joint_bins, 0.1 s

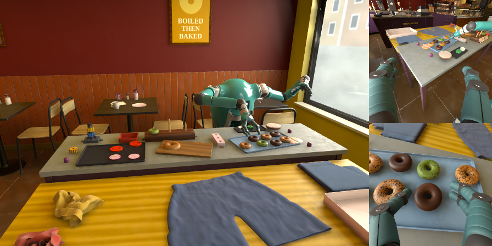R joints 107 62 -72 102 -131 63 -32, 692 -127 917, 74 12 -67, 25 -96 10, 76, tips 0 -47 146, 12 45 147, -12 46 147. L joints -11 60 82 118 -51 75 -120, 341 436 1088, 72 -61 -32, -64 -77 1, 126, tips 0 75 145, 12 -74 147, -12 -74 147. Torso joints 369. Base. Camera 2093 -844 1514, -93 17 -33, 18 98 0

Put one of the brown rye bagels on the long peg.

128 128 128 128 128 128 128 154 128 128 128 128 128 128 128 128 128 128 128 128 128 128 128 128 255 128 128 128 128 128 128 128 128 128 128 128 128 128
